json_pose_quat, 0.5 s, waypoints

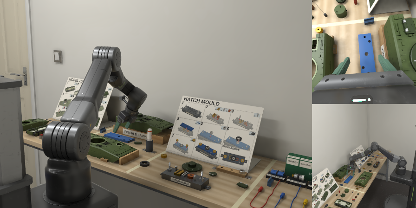R 662 394 68, -5 51 -86, 100 10 0, 88. Base. Camera -489 -840 593, 74 64 -22, 66 -75 2
{"arm": {"position": [0.662, 0.394, 0.068], "rotation": [0.196, -0.648, -0.714, -0.180], "gripper": 0.088}, "base": [0.000, 0.000, 0.000]}

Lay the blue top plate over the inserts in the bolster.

{"arm": {"position": [0.660, 0.419, 0.018], "rotation": [0.194, -0.642, -0.721, -0.173]}}
